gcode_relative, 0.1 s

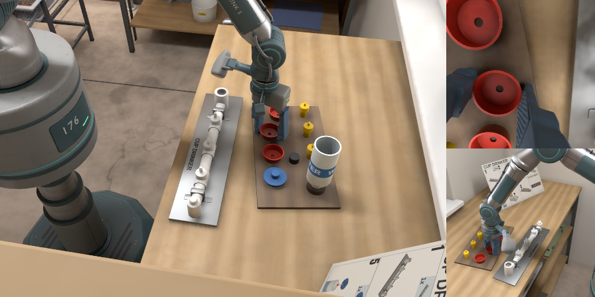R 604 182 23, 1 0 -100, -99 17 -1, 52. Base. Camera 763 -561 795, -22 62 -75, 94 33 0

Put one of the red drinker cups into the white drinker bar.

G91 G1 X-0.2 Y0.0 Z1.7 A0.0 B0.0 C0.0 S42.6
